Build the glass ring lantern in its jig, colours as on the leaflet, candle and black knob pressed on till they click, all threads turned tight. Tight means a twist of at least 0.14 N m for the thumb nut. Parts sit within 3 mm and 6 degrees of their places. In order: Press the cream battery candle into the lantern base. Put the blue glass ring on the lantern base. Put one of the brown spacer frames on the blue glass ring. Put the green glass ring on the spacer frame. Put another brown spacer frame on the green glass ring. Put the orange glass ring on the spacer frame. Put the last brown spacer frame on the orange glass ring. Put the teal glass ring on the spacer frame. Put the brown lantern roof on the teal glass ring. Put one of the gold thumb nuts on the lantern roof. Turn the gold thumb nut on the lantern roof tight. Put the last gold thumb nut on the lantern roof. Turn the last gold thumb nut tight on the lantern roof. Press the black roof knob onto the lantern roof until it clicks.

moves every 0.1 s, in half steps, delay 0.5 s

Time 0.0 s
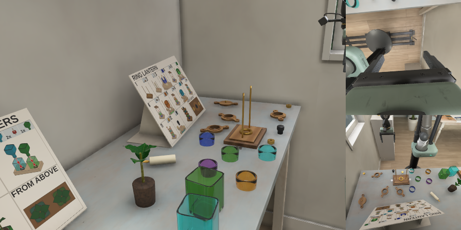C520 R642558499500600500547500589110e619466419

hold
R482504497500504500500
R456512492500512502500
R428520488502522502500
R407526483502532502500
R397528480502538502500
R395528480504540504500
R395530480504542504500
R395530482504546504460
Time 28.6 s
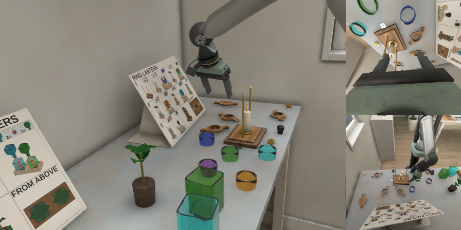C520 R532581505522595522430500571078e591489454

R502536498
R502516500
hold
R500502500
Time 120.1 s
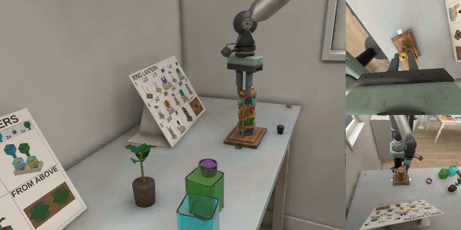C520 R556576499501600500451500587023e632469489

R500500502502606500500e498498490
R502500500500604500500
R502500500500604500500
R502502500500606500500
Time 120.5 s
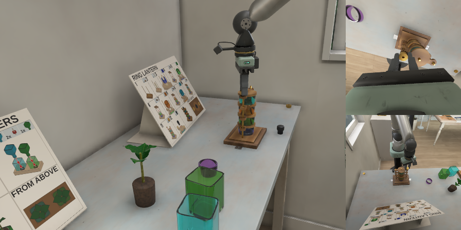C520 R556576499501600499529500596023e630469484

R500500500500606500500
R500500500500606500500
R500500500500606500500
R502500502500604500500
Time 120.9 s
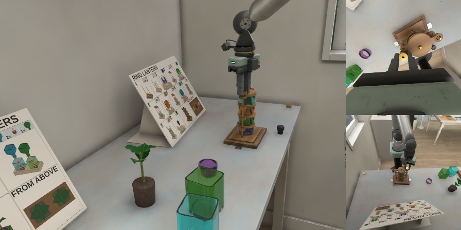C520 R556576499500600499589500546023e630468482

R502500502500604500500
R502500500500606500500
R500502500500606500500
R500500500500582500500
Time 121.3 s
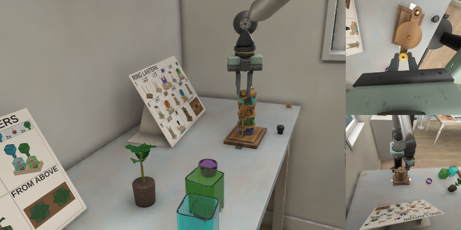C520 R556576499500600499595500468023e629468479

R500500500500538500500
R500500500500510500500
hold
hold
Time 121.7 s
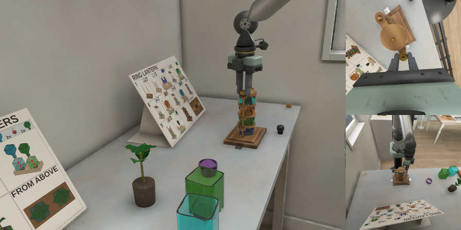C520 R556576499499600500543500410023e628467476

R500500500500498500510
hold
hold
hold
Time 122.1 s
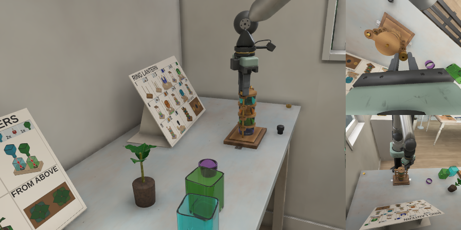C520 R556576499499600500516500401023e628467476

R500500500500476500500
R500500500500434500500e504500514
R500500500500404500500
R500500500500396500500
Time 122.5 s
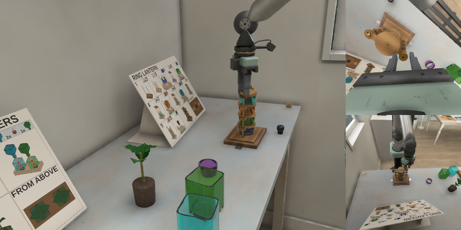C520 R556576499499600500517500401033e628467476

R500500500500396500500
R500500500500394500500
R500500500500394500500
R500500500500394500500
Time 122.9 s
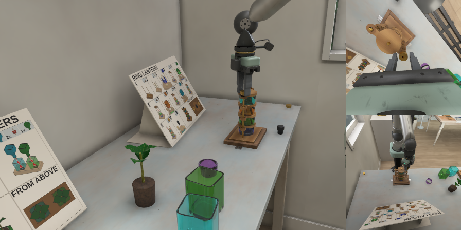C520 R556576499499600500539500408033e628467477

R500500500500394500500
R500500500500394500500
R500500500500394500500e505504518
R500500502500394500500
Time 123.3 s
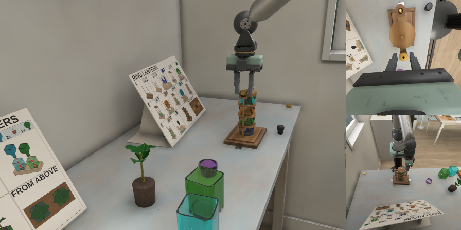C520 R556576499500600500596500474033e629468480

R502500500500396500500
R502500498500396498500
R500500500500394498500
R498500502500394500500
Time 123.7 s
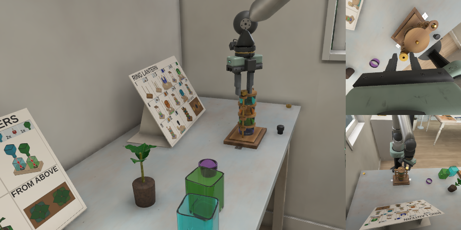C520 R556576499500600500586500552033e630468483

R500500500500394502500e507504522
R502502500500394500500
R500502502500396500500
R498500500500394500500
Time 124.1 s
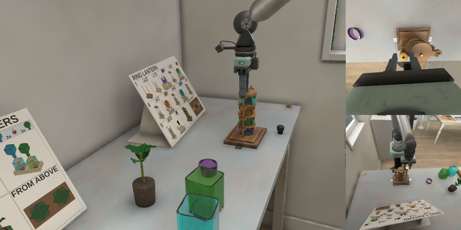C520 R556576499501600500522500597033e631469486

R500500500500394500500
R500500500500394500500e511510532
R500500500500394500500
R500500500500396500500
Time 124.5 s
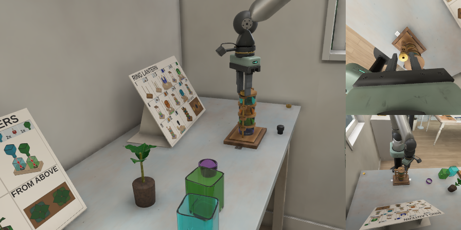C520 R556576499501600500445500584033e632470491

R500500498500396500500
R502500500500394500500
R500500500500418500500e509518542
R500500500500462500500
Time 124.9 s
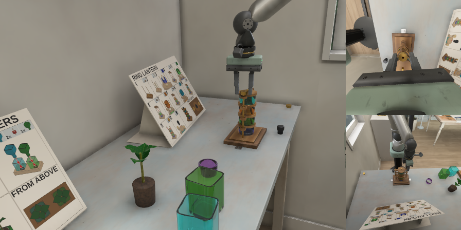C520 R556576499500600500402500518033e634472497

hold
hold
hold
R498500500500500500485
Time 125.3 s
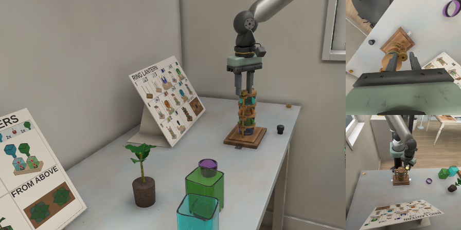C520 R556576499500600501418500443033e636475506

hold
hold
hold
hold
hold
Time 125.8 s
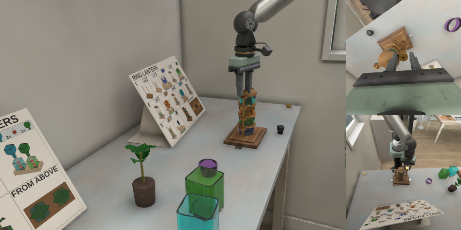C520 R556576499500600501423500436033e636476507

R500500500
hold
R500500500500524500493
R500500500500568500504
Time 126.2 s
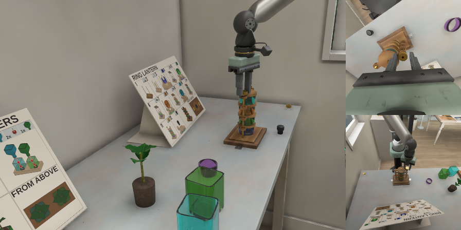C520 R556576499500600501423500436023e636476507

R500500500500596500500
R500500500500604500500
R500500500500604500500
R500500500500606500500
R500500500500606500500
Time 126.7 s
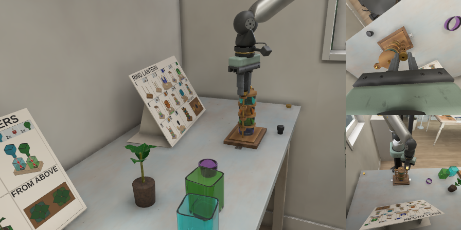C520 R556576499500600501415500448023e635474504

R500500500500606500500
R498500500500606500500
R498500500500606500500
R498500500500604500500e497498484
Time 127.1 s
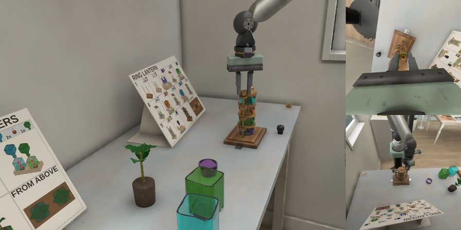C520 R556576499500600500403500524023e633471494

R500500500500604500500
R500500500500606500500
R500500500500606500500
R500500500500606500500
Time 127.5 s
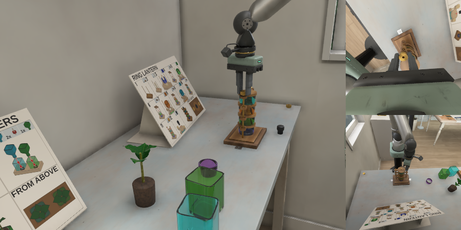C520 R556576499501600500450500587023e631469488

R500500500500606500500
R500500502500606500500
R500500502500606500500
R500500500500606500500
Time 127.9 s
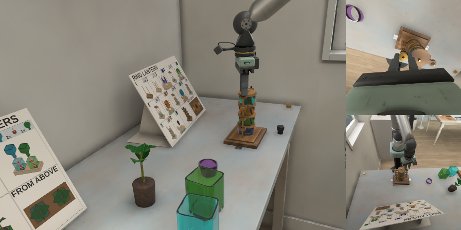C520 R556576499500600500528500596023e631469485

R502500500500606500500
R502500500500606500500
R502500502500604500500e498498496
R500500502500604500500
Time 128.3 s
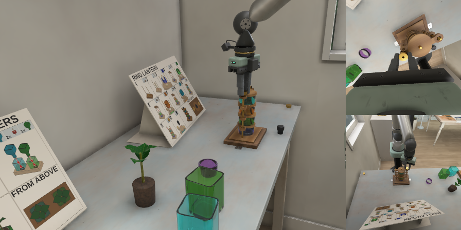C520 R556576499500600499589500546023e630468481

R500500502500606500500
R500502500500606498500
R502502500500606500500
R502500500500582500500
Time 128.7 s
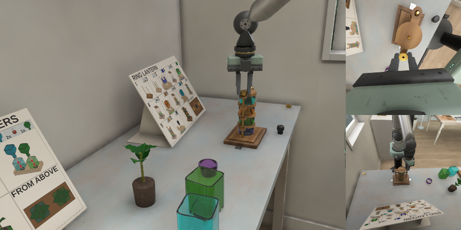C520 R556576499500600499597500478023e629468479

R502500500500540500500
hold
hold
R500500502500498500510
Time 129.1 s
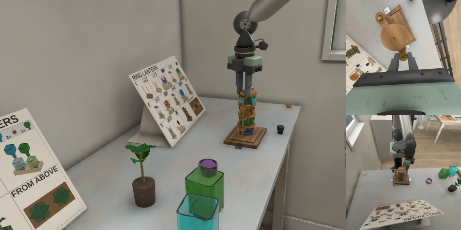C520 R555576499499600500543500410023e628467476

hold
hold
R500500502500500500500
hold
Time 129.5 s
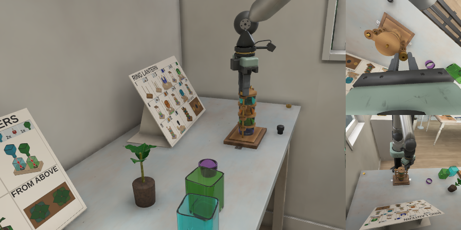C520 R556576499499600500516500401023e628467476

hold
R500500498500492500500
R500500498500454500500
R500500500500416500500
R500500500500398500500
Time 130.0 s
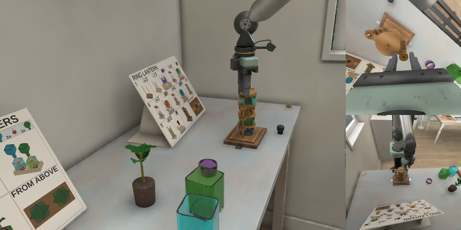C520 R556576499499600500516500401033e628467476

R500500500500394500500
R500500500500394500500
R500500500500394500500e503502518
R500500500500396500500
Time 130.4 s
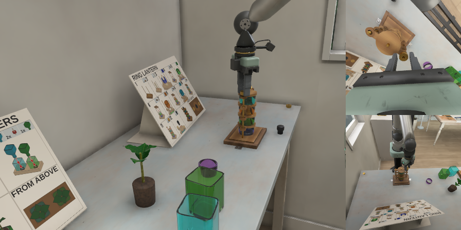C520 R556576499499600500539500408033e628468477

R500500502500396500500
R500500500500394500500
R500500500500394500500
R500502500500394500500
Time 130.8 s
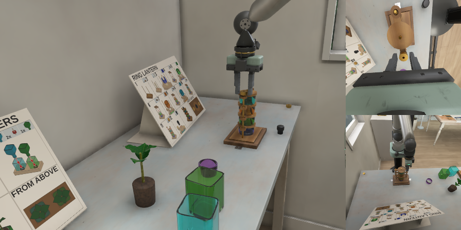C520 R556576499500600499593500464033e629468479

R500502500500396500500
R500500500500396500500
R500500500500394500500e507504520
R500500500500394500500
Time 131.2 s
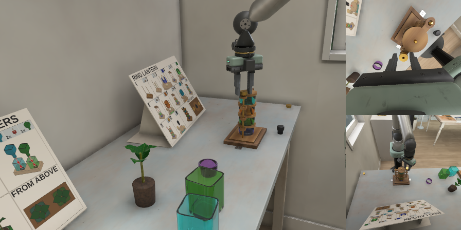C520 R556576499500600500591500542033e630468482

R502500500500394500500
R500500498500394500500
R500500500500396500500
R500500502500396500500e507506526
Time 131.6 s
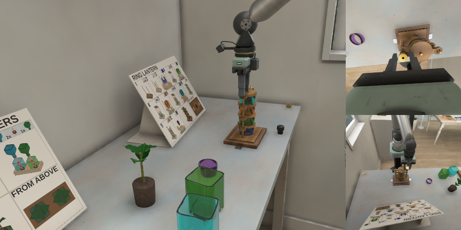C520 R556576499500600500533500595033e631469486

R500500500500394500500
R500500500500394500500
R500500500500396500500
R500500500500396500500e511512536
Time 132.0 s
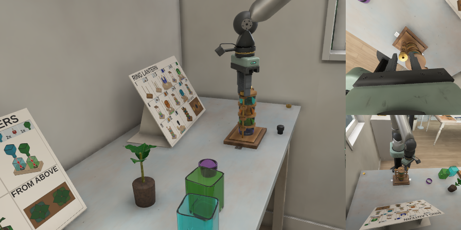C520 R556576499500600500454500589033e632470489

R500500500500394500500
R500500500500394500500
R500500500500402500500
R500500500500440502500
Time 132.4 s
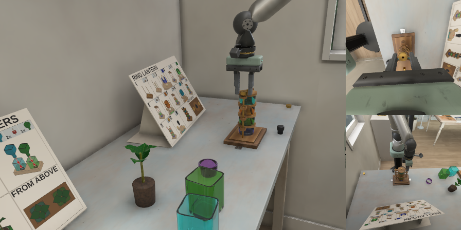C520 R556576499500600500404500529033e633471496

hold
R500500500500498500500
hold
R500500500500500500485
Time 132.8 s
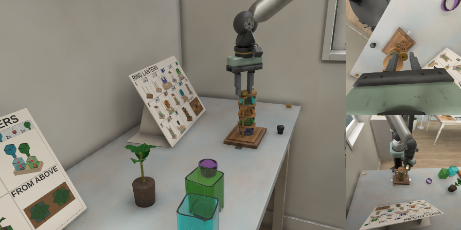C520 R556576499500600501413501452033e635475504

hold
hold
hold
R500500500500508500493
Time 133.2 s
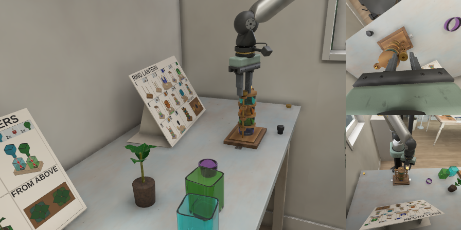C520 R556576499500600500422500437033e636475505

R500502500500546500504
R500502500500584500500
R500502500500602500500
R500502500500606500500e491488466
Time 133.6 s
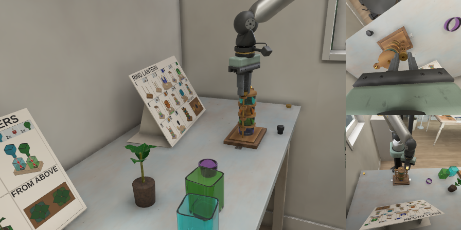C520 R556576499499600500423500437023e636475505

R500502500500606500500
R500502500500604500500
R500502500500604500500
R500502500500606500500
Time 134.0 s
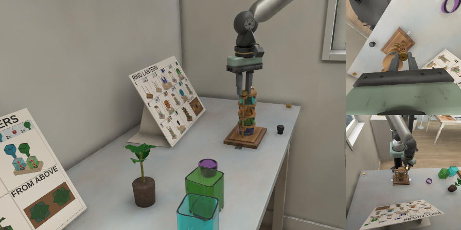C520 R556576499500600500403500475023e635473501

R498502500500606500500
R498502500500606500500
R498502500500606500500
R500502500500604500500
